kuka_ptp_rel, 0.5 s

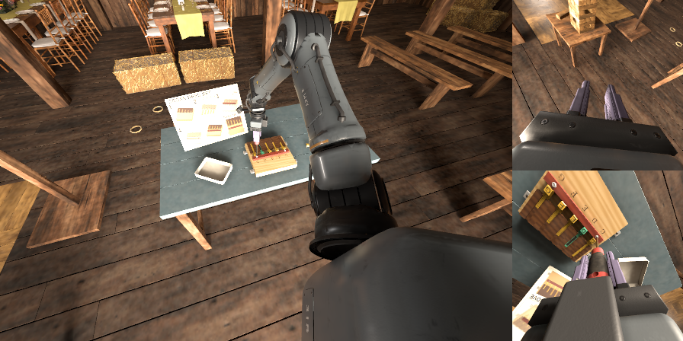R joints -33 125 -42 82 -10 37 -69, 286 -740 200, 0 1 -100, 2 100 1, 33. L joints 98 109 -131 75 -14 39 -119, 336 725 170, 76 -21 -62, -27 -96 0, 30. Torso joints 545. Head -80 53. Camera 173 -73 820, 11 -59 -80, -98 -18 0

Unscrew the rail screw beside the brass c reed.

R: PTP_REL {A1 -3.22, A2 2.10, A3 -2.36, A4 0.03, A5 7.40, A6 0.26, A7 -17.19}
R: GRIP(0.4)
